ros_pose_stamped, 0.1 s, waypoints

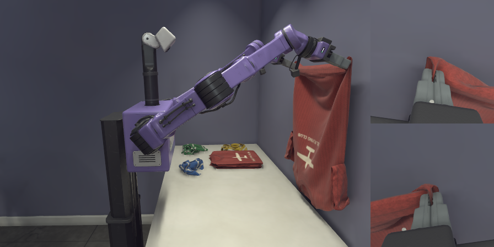R 737 -198 1463, 91 0 -41, 0 -100 0, 4. L 735 224 1465, 91 1 -41, 1 -100 0, 4. Base. Camera 228 -1051 1456, -3 98 -21, 100 3 -3
right_pose: {position: {x: 0.7372, y: -0.1980, z: 1.4631}, orientation: {x: 0.839, y: 0.003, z: 0.545, w: 0.000}}
right_gripper: {position: 0.0044}
left_pose: {position: {x: 0.7352, y: 0.2237, z: 1.4650}, orientation: {x: -0.838, y: -0.002, z: -0.545, w: 0.001}}
left_gripper: {position: 0.0039}
base: {forward: 0.0000, left: 0.0000, turn_left: 0.000}

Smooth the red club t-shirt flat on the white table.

right_pose: {position: {x: 0.7365, y: -0.1986, z: 1.4642}, orientation: {x: 0.838, y: 0.002, z: 0.545, w: 0.001}}
right_gripper: {position: 0.0020}
left_pose: {position: {x: 0.7347, y: 0.2237, z: 1.4646}, orientation: {x: -0.838, y: -0.003, z: -0.545, w: 0.002}}
left_gripper: {position: 0.0010}
base: {forward: 0.0005, left: 0.0000, turn_left: 0.000}
